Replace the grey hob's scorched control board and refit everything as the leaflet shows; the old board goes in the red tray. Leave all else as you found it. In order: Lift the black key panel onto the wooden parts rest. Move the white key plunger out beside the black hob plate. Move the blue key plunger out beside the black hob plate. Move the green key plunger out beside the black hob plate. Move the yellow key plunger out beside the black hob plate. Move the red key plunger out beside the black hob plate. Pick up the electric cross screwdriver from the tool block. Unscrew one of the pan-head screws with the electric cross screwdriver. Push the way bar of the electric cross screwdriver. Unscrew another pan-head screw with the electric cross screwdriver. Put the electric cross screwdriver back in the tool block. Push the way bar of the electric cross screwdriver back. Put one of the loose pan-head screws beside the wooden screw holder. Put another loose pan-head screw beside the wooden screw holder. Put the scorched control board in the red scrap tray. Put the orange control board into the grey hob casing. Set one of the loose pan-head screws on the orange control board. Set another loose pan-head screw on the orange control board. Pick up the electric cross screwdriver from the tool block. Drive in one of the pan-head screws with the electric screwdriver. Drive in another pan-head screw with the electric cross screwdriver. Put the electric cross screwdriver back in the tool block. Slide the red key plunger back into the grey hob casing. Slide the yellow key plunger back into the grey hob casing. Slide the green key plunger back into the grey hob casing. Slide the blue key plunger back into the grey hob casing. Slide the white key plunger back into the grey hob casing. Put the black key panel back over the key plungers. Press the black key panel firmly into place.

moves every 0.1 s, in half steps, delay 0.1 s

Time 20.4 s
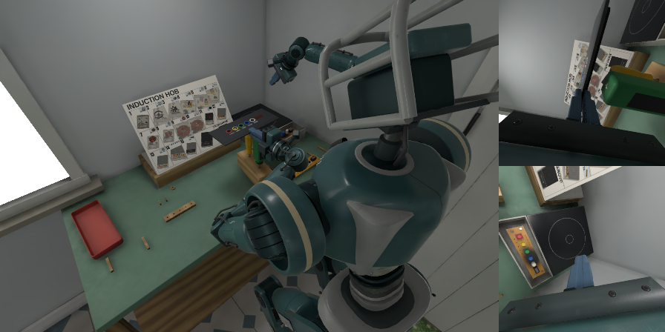C543 R524615506462579549452438562000e607585439 L498625431436500577500600500004e478662352

R538500505500504500500 B502503513
R544500506500506500500 B502503514
R550498507500508500500e542494496 B502503516
R554498506500508500500 B503503518
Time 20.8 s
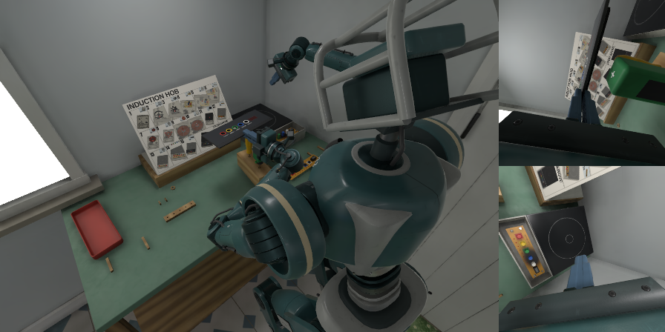C543 R524615506462579549452438562000e608586441 L492625428433500575500600500004e475662349

R558500507500508500500 B503504519
R561502509500508500500 B503504520
R565500508500508500500 B503504522
R569500507500508498500 B504504522
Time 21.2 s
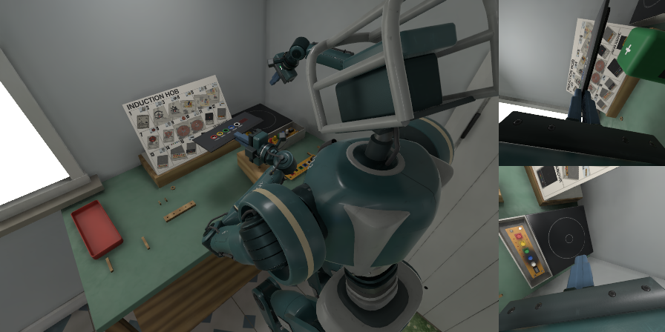C543 R524615507462579549452438562000e610586443 L484625424429500570500600500004e472661345

R571500509500510498500 B504504523
R571500509500510500500e553500490 B503504523
R571500509500510500500e555500487 B503505524
R573500506500510500500 B504505524
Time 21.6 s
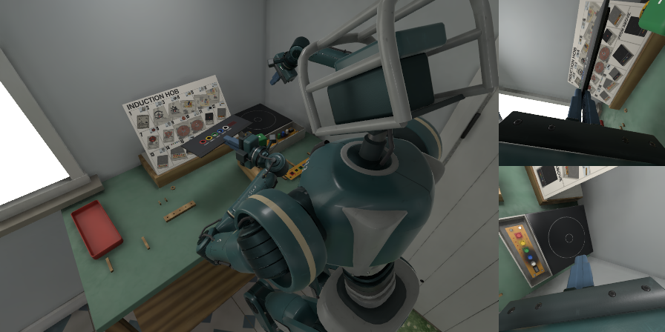C543 R525615507462579549452438562000e611587446 L475625419424500565500600500004e469661339

R569500507500508500500 B504504523
R569500509500508500500 B503504522
R569500509500510500500 B503504522
R564500506500510500500 B503504522
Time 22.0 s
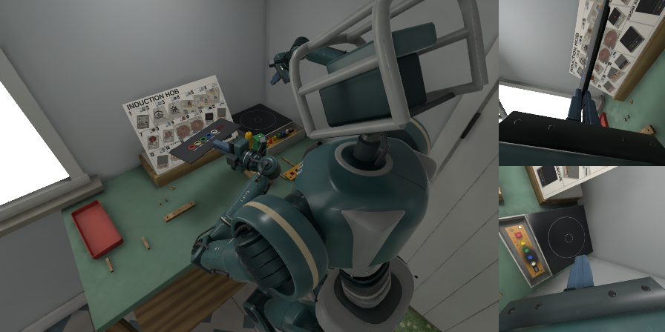C543 R525615507462578549452438562000e612588447 L466625413420500560500600500004e466661332

R560500507498508498500 B503504521
R559500509498508498500 B503504519
R552500506500506500500 B503503517
R548500505500506500500 B503503516
